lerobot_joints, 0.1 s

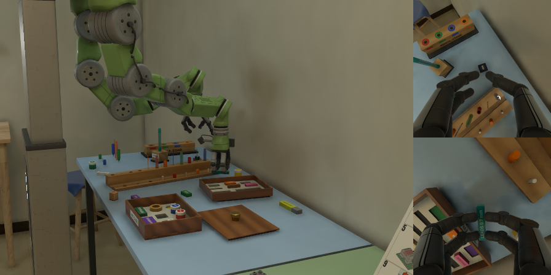R joints -29 17 43 21 28 -97 6, 529 46 39, 0 -2 -100, 60 80 -2, 8, tips 18 -13 130, 18 11 130, -18 12 130, -18 -12 131. L joints -3 -5 33 87 107 129 -85, 521 286 169, 20 42 -89, 85 -52 -6, 10, tips 18 13 147, 18 -13 147, -18 -23 146, -18 74 147. Torso joints 764. Base. Camera -222 -1588 572, 38 90 -21, 92 -39 1
{"right_j1.pos": -29.2, "right_j2.pos": 17.5, "right_j3.pos": 42.6, "right_j4.pos": 20.6, "right_j5.pos": 28.3, "right_j6.pos": -97.2, "right_j7.pos": 5.5, "right_grip.pos": 6, "right_thumb_x.pos": 18.4, "right_thumb_y.pos": -13.2, "right_thumb_z.pos": 129.8, "right_index_x.pos": 18.4, "right_index_y.pos": 10.8, "right_index_z.pos": 130.1, "right_middle_x.pos": -18.4, "right_middle_y.pos": 11.8, "right_middle_z.pos": 130.3, "right_ring_x.pos": -18.4, "right_ring_y.pos": -12.2, "right_ring_z.pos": 130.5, "left_j1.pos": -2.6, "left_j2.pos": -4.7, "left_j3.pos": 33.5, "left_j4.pos": 87.2, "left_j5.pos": 107.3, "left_j6.pos": 129.4, "left_j7.pos": -85.0, "left_grip.pos": 8, "left_thumb_x.pos": 18.4, "left_thumb_y.pos": 13.0, "left_thumb_z.pos": 146.6, "left_index_x.pos": 18.4, "left_index_y.pos": -12.9, "left_index_z.pos": 146.7, "left_middle_x.pos": -18.4, "left_middle_y.pos": -23.0, "left_middle_z.pos": 146.3, "left_ring_x.pos": -18.4, "left_ring_y.pos": 74.3, "left_ring_z.pos": 146.8, "t1.pos": 763.9, "forward.pos": 0.0, "left.pos": 0.0, "turn_left.pos": 0.0}

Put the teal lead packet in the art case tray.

{"right_j1.pos": -26.2, "right_j2.pos": 3.5, "right_j3.pos": 55.0, "right_j4.pos": 26.7, "right_j5.pos": 29.2, "right_j6.pos": -106.2, "right_j7.pos": -4.3, "right_grip.pos": 0, "right_thumb_x.pos": 18.4, "right_thumb_y.pos": -9.8, "right_thumb_z.pos": 127.4, "right_index_x.pos": 18.4, "right_index_y.pos": 2.8, "right_index_z.pos": 125.6, "right_middle_x.pos": -18.4, "right_middle_y.pos": 3.0, "right_middle_z.pos": 125.6, "right_ring_x.pos": -18.4, "right_ring_y.pos": -2.6, "right_ring_z.pos": 125.8, "left_j1.pos": -2.6, "left_j2.pos": -4.6, "left_j3.pos": 33.4, "left_j4.pos": 87.1, "left_j5.pos": 107.3, "left_j6.pos": 129.4, "left_j7.pos": -85.0, "left_grip.pos": 8, "left_thumb_x.pos": 18.4, "left_thumb_y.pos": 13.3, "left_thumb_z.pos": 146.6, "left_index_x.pos": 18.4, "left_index_y.pos": -13.5, "left_index_z.pos": 147.1, "left_middle_x.pos": -18.4, "left_middle_y.pos": -22.9, "left_middle_z.pos": 146.4, "left_ring_x.pos": -18.4, "left_ring_y.pos": 74.2, "left_ring_z.pos": 146.8, "t1.pos": 763.8, "forward.pos": -0.2, "left.pos": -0.1, "turn_left.pos": 0.0}
